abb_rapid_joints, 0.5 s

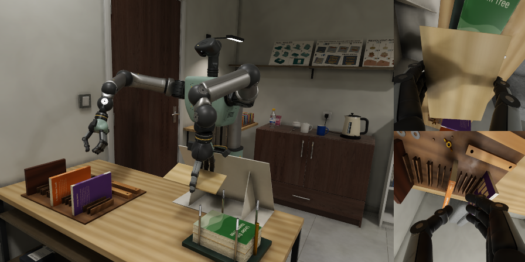R joints 105 38 -111 88 -52 -1 17, 711 -187 222, 45 20 -87, -54 84 -8, 24, tips 0 -22 145, 23 20 147, 0 20 147, -23 20 147. L joints 115 34 -142 59 -70 45 -48, 622 403 223, -10 -14 -99, 93 35 -14, 124, tips 0 74 145, 23 -67 147, 0 -67 147, -23 -68 147. Torso joints 767. Base. Camera 1349 1002 592, -74 -64 -21, -66 75 4
T_ROB_R: MoveAbsJ [104.6,38.3,-111.1,87.7,-51.8,-1.1,17.2], vmax, fine, tool0;
T_ROB_R: g_MoveTo 24.1;
T_ROB_R: Set_thumb [0.0,-21.7,145.0];
T_ROB_R: Set_index [23.0,20.0,146.9];
T_ROB_R: Set_middle [0.0,20.1,146.7];
T_ROB_R: Set_ring [-23.0,19.9,147.0];
T_ROB_L: MoveAbsJ [114.9,33.8,-141.6,59.4,-70.3,45.4,-47.6], vmax, fine, tool0;
T_ROB_L: g_MoveTo 124.1;
T_ROB_L: Set_thumb [0.0,74.3,144.7];
T_ROB_L: Set_index [23.0,-67.1,147.4];
T_ROB_L: Set_middle [0.0,-67.4,146.8];
T_ROB_L: Set_ring [-23.0,-68.1,146.9];
Set_torso [766.9];
Set_base [0.0,0.0,0.0];

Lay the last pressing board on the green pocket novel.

T_ROB_R: MoveAbsJ [97.9,26.8,-111.4,67.0,-57.3,2.0,31.9], vmax, fine, tool0;
T_ROB_R: g_MoveTo 24.3;
T_ROB_R: Set_thumb [0.0,-21.9,145.0];
T_ROB_R: Set_index [23.0,20.5,146.9];
T_ROB_R: Set_middle [0.0,20.5,146.6];
T_ROB_R: Set_ring [-23.0,20.0,147.0];
T_ROB_L: MoveAbsJ [113.0,42.3,-139.5,54.8,-72.2,33.3,-70.3], vmax, fine, tool0;
T_ROB_L: g_MoveTo 109.5;
T_ROB_L: Set_thumb [0.0,43.0,151.0];
T_ROB_L: Set_index [23.0,-51.5,150.4];
T_ROB_L: Set_middle [0.0,-47.2,150.5];
T_ROB_L: Set_ring [-23.0,-48.9,150.6];
Set_base [0.0,0.1,0.0];
